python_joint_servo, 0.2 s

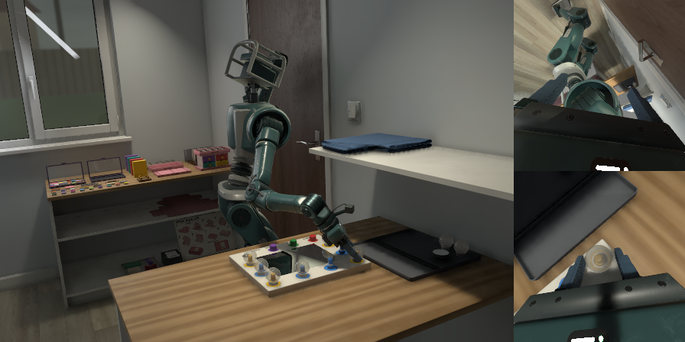R joints -25 39 68 71 -113 71 -53, 212 -747 46, 60 -17 -78, -23 -97 3, 54. L joints 153 -6 76 125 20 105 126, 101 362 418, 14 -57 -81, 84 -37 40, 110. Torso joints 380. Base. Camera -270 -2020 618, 14 97 -21, 99 -15 -6
right.servo_j([-0.440, 0.689, 1.184, 1.242, -1.970, 1.242, -0.931])
right.gripper.move(0.054)
left.servo_j([2.669, -0.107, 1.326, 2.185, 0.342, 1.829, 2.193])
left.gripper.move(0.110)
torso.move(0.380)
base.move(0.000, 0.000, 0.000)

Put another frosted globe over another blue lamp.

right.servo_j([-0.446, 0.697, 1.193, 1.247, -1.958, 1.260, -0.917])
